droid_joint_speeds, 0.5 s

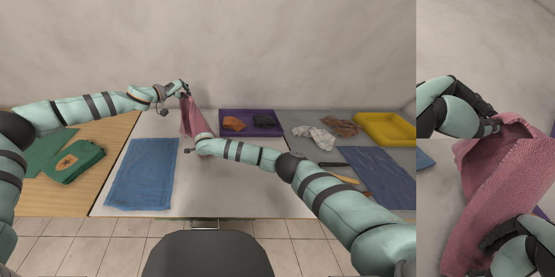R joints 61 16 -69 75 48 -89 106, 532 16 857, 0 0 -100, 100 -7 0, 28, tips 13 19 105, 18 60 105, 3 60 105. L joints 79 57 -79 89 -1 -4 94, 637 87 1116, 49 -46 -74, -53 51 -67, 0, tips 13 -32 105, 18 -45 106, 3 -45 106. Torso joints 310. Base. Head 0 45. Camera 107 1 1437, 66 0 -75, 0 -100 0

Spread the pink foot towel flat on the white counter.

[0.00, -0.01, -0.01, -0.02, -0.01, 0.03, -0.03, 0.65, 0.000, 0.000, 0.000, 0.000, 0.000, 0.000, 0.000, 0.000, 0.000, 0.00, 0.00, 0.00, 0.00, 0.00, 0.00, 0.00, 1.00, 0.000, 0.000, 0.000, 0.000, 0.000, 0.000, 0.000, 0.000, 0.000, 0.000, 0.000, 0.000, 0.000, 0.00, 0.00]
